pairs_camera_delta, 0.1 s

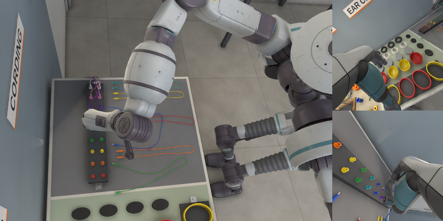R -237 20 1062, -13 -17 98, -98 -12 -15, 0, tips 24 47 133, 27 68 136, 9 56 79. L 217 433 757, -19 45 87, 98 -2 22, 119, tips 21 14 152, 30 -130 154, 6 -130 154. Base. Camera 1068, 19 -45 -87

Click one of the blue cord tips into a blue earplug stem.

R: position x=-16 y=-10 z=+2 rotation rx=+16.2 ry=-6.9 rz=-10.4 thumb thumb_x=+1 thumb_y=+6 thumb_z=-3 index index_x=+1 index_y=-7 index_z=-4 middle middle_x=+0 middle_y=+0 middle_z=+0 | L: position x=+0 y=+0 z=+0 | base forward=+0 left=+0 turn_left=+0.0
